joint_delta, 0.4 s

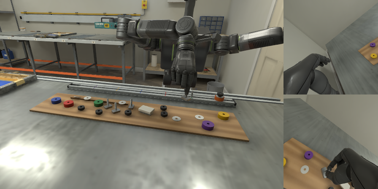R joints 121 15 -94 81 -107 78 -107, 631 2 107, -2 5 -100, 100 -5 -3, 0, tips 15 37 124, 16 55 126, 7 45 63, -10 42 56, -22 42 51. L joints 136 60 -69 85 86 -106 24, 504 383 333, 0 -1 -100, -100 0 0, 96, tips 15 12 123, 21 -106 124, 4 -106 125, -13 -107 122, -28 -104 102. Torso joints 132. Base. Camera 1186 -51 337, -89 -17 -42, -20 98 2

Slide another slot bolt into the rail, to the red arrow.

R519586486599498589669500t501509497i502491497m500500500r500499501l501499501 L500500500500500500499500 B500500500
